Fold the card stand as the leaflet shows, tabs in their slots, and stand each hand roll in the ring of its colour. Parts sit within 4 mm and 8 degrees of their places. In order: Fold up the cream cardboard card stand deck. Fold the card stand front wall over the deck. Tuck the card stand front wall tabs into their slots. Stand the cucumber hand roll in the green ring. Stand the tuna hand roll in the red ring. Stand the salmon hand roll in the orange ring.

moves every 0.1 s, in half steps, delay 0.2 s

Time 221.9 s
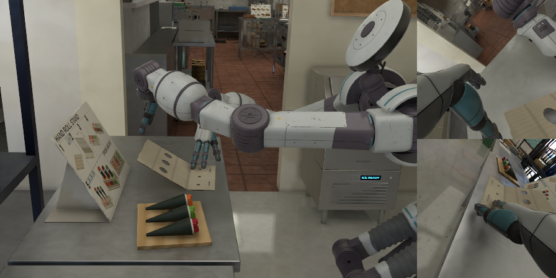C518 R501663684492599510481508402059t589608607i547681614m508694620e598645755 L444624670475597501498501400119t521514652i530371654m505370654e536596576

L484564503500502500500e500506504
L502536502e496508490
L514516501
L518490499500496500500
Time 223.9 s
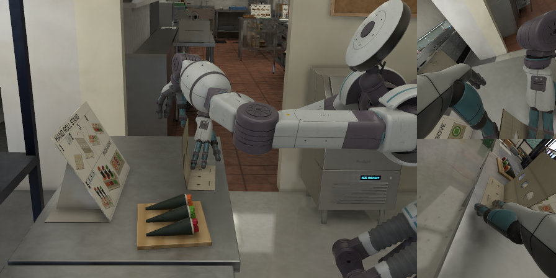C518 R501663684492599510481508402059t589608607i547681614m508694620e598645755 L476614664499600501565501424119t521513652i530371654m505370654e537586540

L559524479498462498500
R504538508529504485500 L549532478498462498500t502502500
R506538506529506483500 L539538476498462498500
R506538506527508481500 L533542475498460498500e503502488
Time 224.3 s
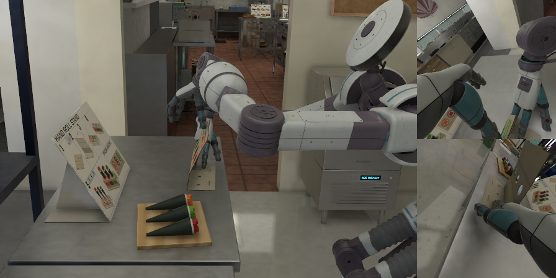C518 R502663684492599510481508402059t589608607i547681614m508694620e598645755 L490616659499600501583502444119t520512652i530371654m505370654e539585533

R506538506527508481500 L529546475498460498500t502503499e500506496
R508538506527508481500 L525550477498460498500t502503499e500508498
R508538506527508481500 L521556475498462498500t502503499
L517558475498462500500e500506502
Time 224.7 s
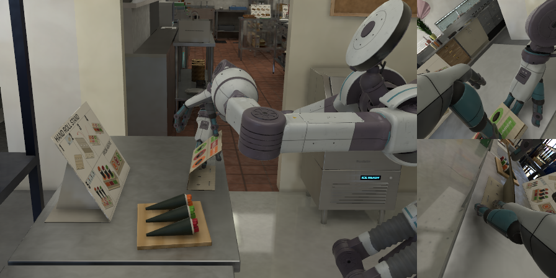C518 R503663684495599509478508403059t589608607i547681614m508694620e598646755 L498624654499600501595501470119t521513652i530371654m505370654e539587531

R502538508529502483500 L513562477498464498500t501499500i500502501m500502500e498504506
L505558486496476494500t500498500e498508508
L498558496497490488500t500498501i500503501m500504500e498520508
L492550502499498488500t499497501
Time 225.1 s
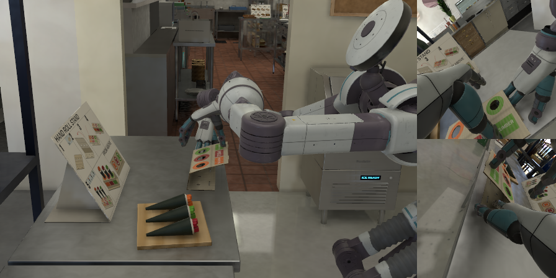C518 R503663684497600509476508403059t589608607i547681614m508694620e598646755 L502634648499600501600501495119t523514651i530372654m505371654e539589532

L492546502498500492500t499494502
L494538502
L494534502t500490502i500501500m500501500
L494528502500500504500t500488503i500503501m500502501
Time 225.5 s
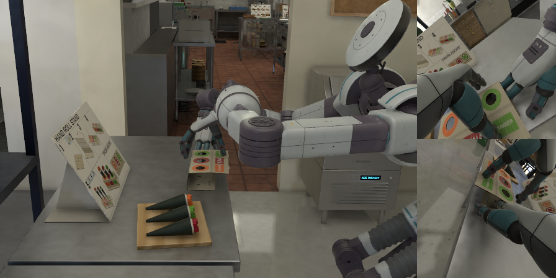C518 R503663684498600509476508403059t589608607i547681615m509695619e598646755 L502643648507600500600493497118t522512652i530374655m505374654e539593533

L494524500500500508500t500490502i500501500m500502500
Rm499466532 L494520500500500510500t500490502i500502501m500502500
Ri501501498 L492518500502502510500t500490502
Lt500492501
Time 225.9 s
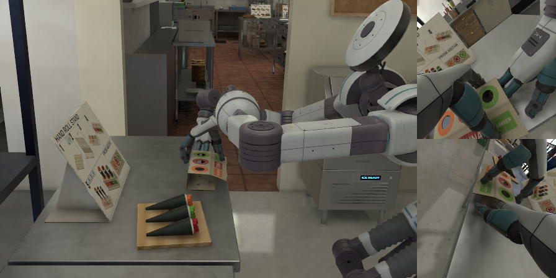C518 R503663684498600508475508403059t589608607i546680616m509696618e598646755 L502647648504600500600496497111t521508653i530376655m506376655e539595532

Rm498466532 L492512500500500504500
hold
hold
Ri502502498
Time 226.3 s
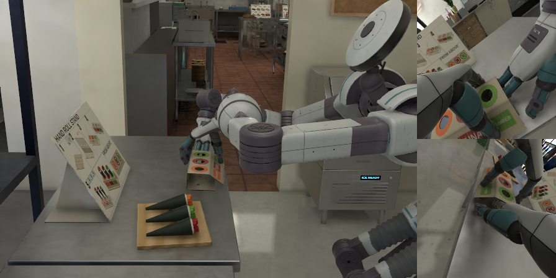C518 R503663684498600509475508403059t589608607i546680616m509696617e598646755 L502648648501600500600499497109t522506653i530377656m506376655e539596532

Rm497465532
L494510502
L494510502
Ri503502497m497466532 L492512502500500504500
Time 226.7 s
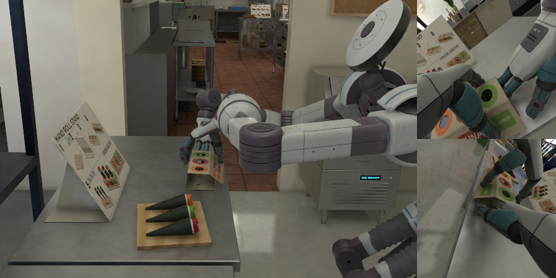C518 R503663684498600509476508403059t589608607i546680615m509696618e598646755 L502648648501600500600499497108t521506653i530377656m506376655e539596532

L490512500500500508500
R500534504530498489500 L490512500
R498534506530496491500 L488512499500500506500
R496534506530496491500m497465532 L486510501500500502500e500496498
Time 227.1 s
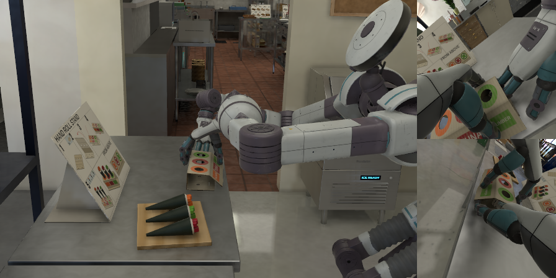C518 R503663684498600509476508403060t589608607i547681614m508696617e598646755 L501649648498600500600502497109t521506653i530377656m506376655e539596532

R496534506530494491500 L486506501500500498500
R494534506530494493500i501500499 L486504501500500496500
R496534506530496493500i501499500 L486506499
R498534504532498493500i500499500
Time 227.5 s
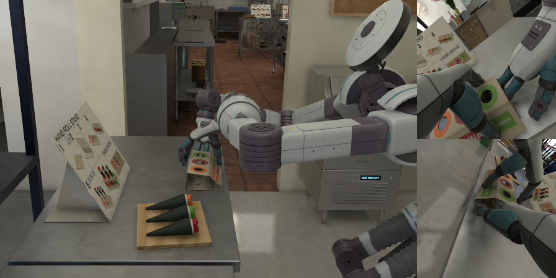C518 R502663685495599509480508402060t589608607i548682613m508696617e598645755 L500650648500600500600500497110t521508653i530377656m506376655e539596532

hold
Ri501500500 L492506502
Ri501500501m498466532
hold
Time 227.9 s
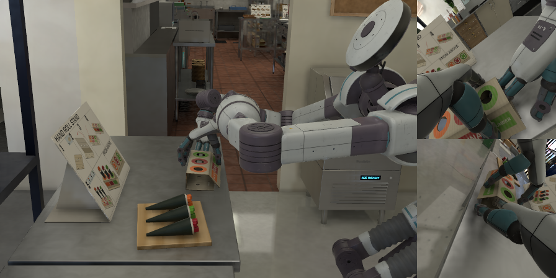C518 R501663685492599509481508402060t589608607i547681613m507696618e598645755 L499650648500600500600500497110t521507653i530377656m506376655e539596532

hold
Ri500498502
R500534504i500498502
Ri500498502m499466532
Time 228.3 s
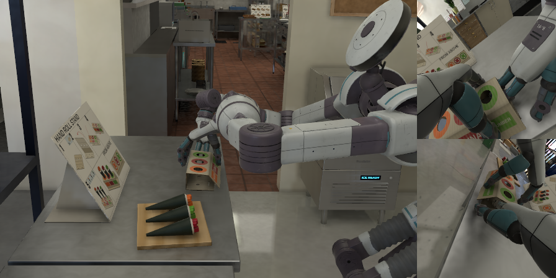C518 R502663685493599509481508402060t589608607i548682613m507696618e598645755 L499650648500600500600500497110t521507653i530377656m506376655e539596532

Ri500498502 L492504500500500500500
Ri500498502m499466532
Ri500498503
Rm500466532
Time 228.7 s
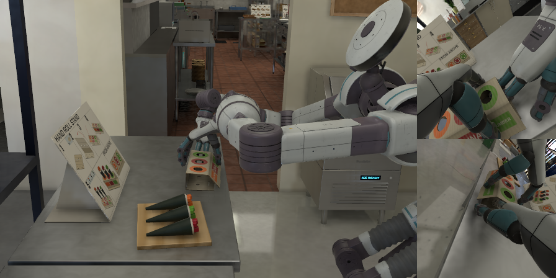C518 R501663685492599509481508402060t589608607i547681614m507696618e598645755 L499650648500600500600500497110t521507653i530377656m506376655e539596532

hold
hold
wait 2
Ri499499502
hold
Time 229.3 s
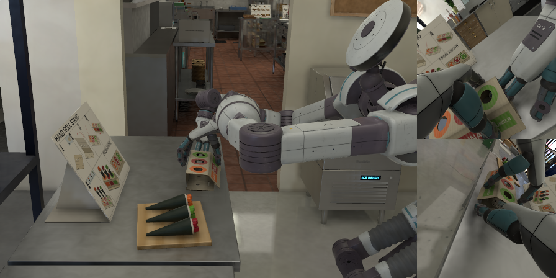C518 R502663685493599509481508402059t589608607i547681615m507695619e598645755 L499650648500600500600500497109t521507653i530377656m506376655e539596532

hold
Rm500466531
hold
hold
Rm501466531
Ri499498502
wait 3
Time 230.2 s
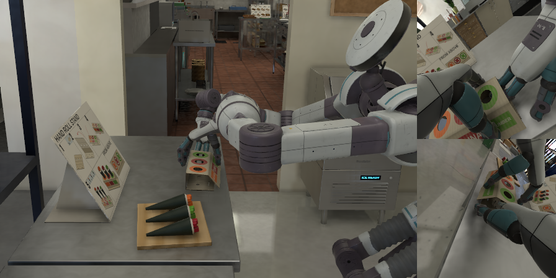C518 R501663685493599509481508402059t589608607i547681614m508696618e598645755 L499650648500600500600500497109t521507653i530377656m506376655e539596532

hold
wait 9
Ri500499502
hold
hold
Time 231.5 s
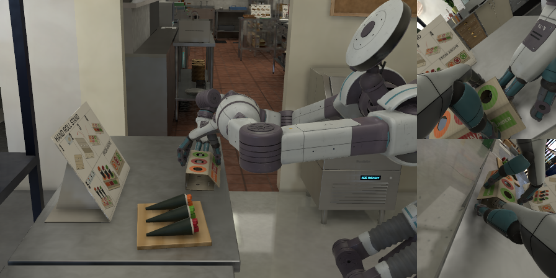C518 R501663685492599509481508402059t589608607i547681615m508695619e598645755 L499650648500600500600500497109t521507653i530377656m506376655e539596532

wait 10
Ri500498502
Rm501466531
hold
hold
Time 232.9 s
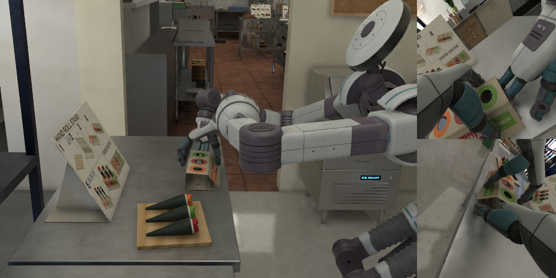C518 R501663685493599509481508402059t589608607i547681615m508695619e598645755 L499650648500600500600500497109t521506653i530377656m506376655e539596532

Ri499498502
hold
hold
hold
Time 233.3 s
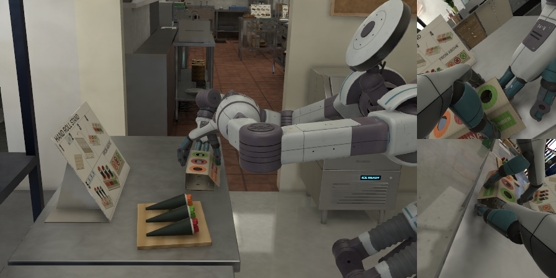C518 R501663685492599509481508402059t589608607i547680615m508695619e598645755 L499650648500600500600500497109t521506653i530377656m506376655e539596532

hold
Ri500499502
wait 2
Ri500499502 L494506502
hold
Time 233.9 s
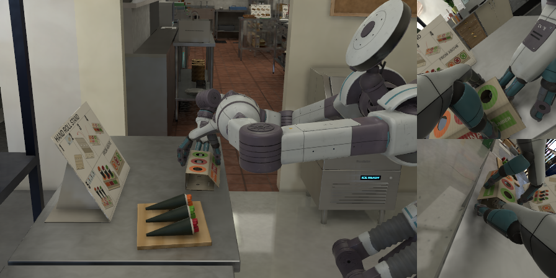C518 R501663685493599509481508402059t589608607i547681615m508695619e598645755 L499650648500600500600500497109t521506653i530377656m506376655e539596532

hold
Rm500466531
Ri501499502
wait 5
Ri501498501
Ri501498500
Ri501498500
Ri501499499
Ri501500498
Ri501501496
Ri502502495
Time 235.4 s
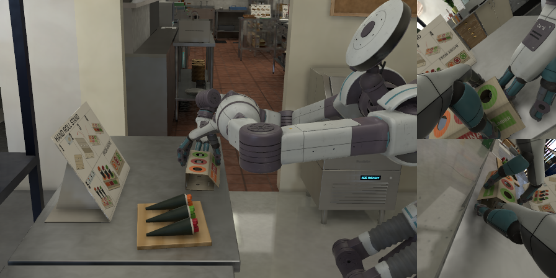C518 R501663685493599509480508402059t589608607i547681614m508695619e598645755 L499650648500600500600500497108t521506653i530377656m506376655e539596532

Ri502503494
Ri502503493
R500536504530500489500i502504492
Ri501504492
R502534504i501504491
Ri499500500
Ri499498503
hold
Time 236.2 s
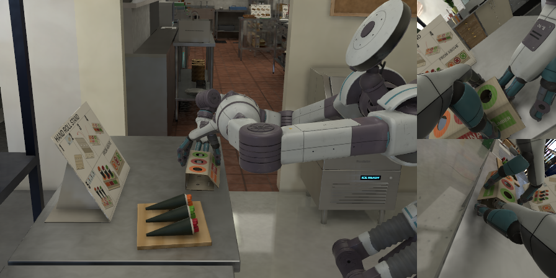C518 R501663685493599509481507402060t589608607i548683611m508695619e598646755 L499650648500600500600500497108t521506653i530377656m506376655e539596532

hold
Ri499500500
hold
Ri499499500
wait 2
Ri499500499
Ri499500499
Ri499500498
Ri499501497
Ri500502495
Ri500503494
Ri500503493m501466531
Ri500503493
Ri500504492
Ri500502495m501466531
Ri500499500
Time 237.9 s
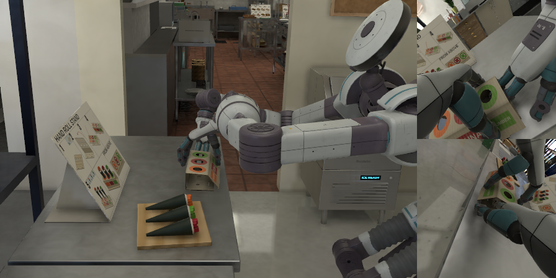C518 R501663685493599509481507402060t589608607i547683612m508695619e598646755 L499650648500600500600500497108t521505653i530377656m506376655e539596532

Ri500498502
Rm501466531
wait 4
Ri501500498
hold
Ri501500498
Ri501500498
Ri501501496
Ri501502495
Ri501503494
Ri501503493
Ri501503492
Ri501504492
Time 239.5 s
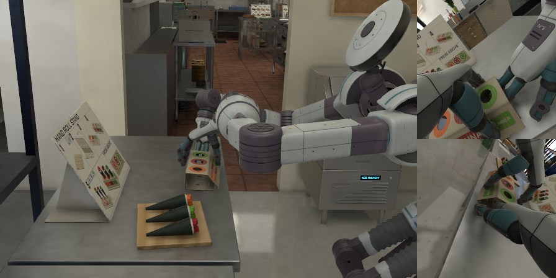C518 R501663685493599509480507402060t589608607i547681614m508695619e598646755 L499650648500600500600500497108t521505653i530377656m506376655e539596532

Ri500500499
Ri501501499
Ri501500501
hold
